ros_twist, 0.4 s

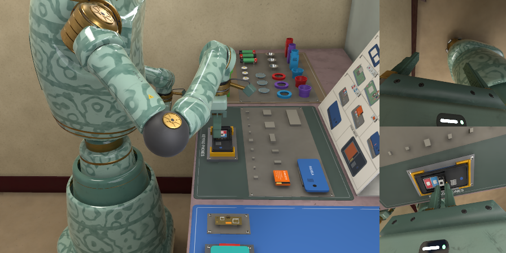R 373 -187 844, -1 -1 -100, 0 -100 1, 10. L 169 309 570, -1 -1 -100, 1 -100 1, 110. Base. Camera 366 -1147 1433, -6 86 -51, 100 5 -4

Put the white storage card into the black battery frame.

right_twist: {linear: {x: 0.002, y: 0.002, z: -0.010}, angular: {x: 0.00, y: 0.00, z: -0.02}}
right_gripper: {position: 0.009}
left_twist: {linear: {x: 0.000, y: 0.000, z: 0.000}, angular: {x: 0.00, y: 0.00, z: 0.00}}
left_gripper: {position: 0.110}
cmd_vel: {linear: {x: 0.000, y: 0.000}, angular: {z: 0.000}}
